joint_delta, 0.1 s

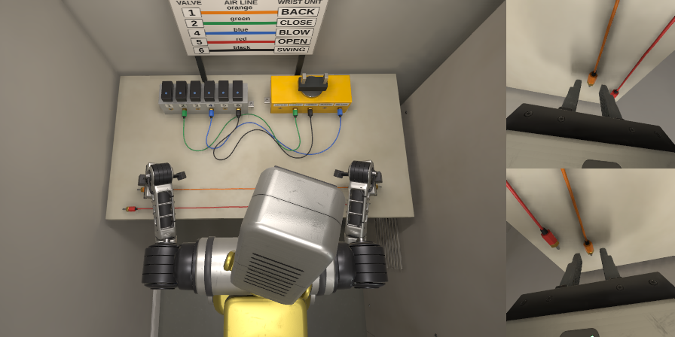R joints -5 11 8 122 -16 -113 75, 310 -387 871, 1 -45 -89, 100 2 0, 34. L joints -6 12 9 122 -16 -113 76, 304 391 871, 0 46 -89, -100 0 0, 34. Torso joints 481. Base. Camera 76 23 2001, 25 0 -97, 0 -100 0

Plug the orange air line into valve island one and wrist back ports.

R500498502496496497504500 L495499503499499506503500 B500500500
